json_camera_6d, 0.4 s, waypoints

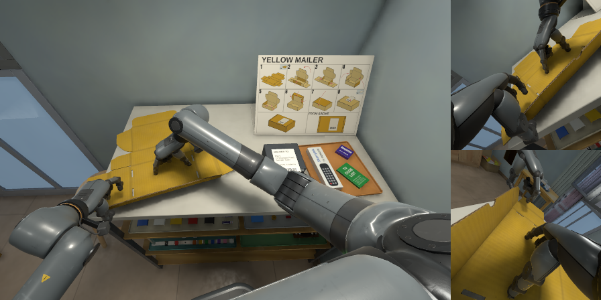R -192 59 707, -2 64 77, -97 17 -17, 71, tips 17 -13 122, 29 104 124, 6 44 75, -13 40 67. L -330 151 590, 0 47 88, 7 88 -47, 38, tips 17 -9 115, 27 -84 118, 6 -44 75, -13 -40 67. Base. Head -17 50. Camera 592, 0 -64 -76
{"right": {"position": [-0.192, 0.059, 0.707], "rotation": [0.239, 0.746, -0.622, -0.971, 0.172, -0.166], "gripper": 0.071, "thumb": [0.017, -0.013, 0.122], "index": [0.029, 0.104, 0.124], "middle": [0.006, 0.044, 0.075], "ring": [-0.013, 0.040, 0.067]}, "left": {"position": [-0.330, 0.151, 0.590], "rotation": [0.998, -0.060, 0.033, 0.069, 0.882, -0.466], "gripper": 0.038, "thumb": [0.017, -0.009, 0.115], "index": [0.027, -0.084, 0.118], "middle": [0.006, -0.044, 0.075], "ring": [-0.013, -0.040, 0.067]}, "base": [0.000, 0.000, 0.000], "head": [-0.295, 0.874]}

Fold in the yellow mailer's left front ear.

{"right": {"position": [-0.190, 0.070, 0.721], "rotation": [0.238, 0.740, -0.628, -0.971, 0.172, -0.165], "gripper": 0.057, "thumb": [0.019, 0.001, 0.125], "index": [0.028, 0.089, 0.127], "middle": [0.006, 0.044, 0.075], "ring": [-0.013, 0.040, 0.067]}, "left": {"position": [-0.332, 0.151, 0.595], "rotation": [0.998, -0.062, 0.032, 0.070, 0.880, -0.470], "gripper": 0.038, "thumb": [0.016, -0.009, 0.115], "index": [0.028, -0.084, 0.117], "middle": [0.006, -0.044, 0.075], "ring": [-0.013, -0.040, 0.067]}, "base": [0.000, 0.000, 0.000], "head": [-0.294, 0.873]}
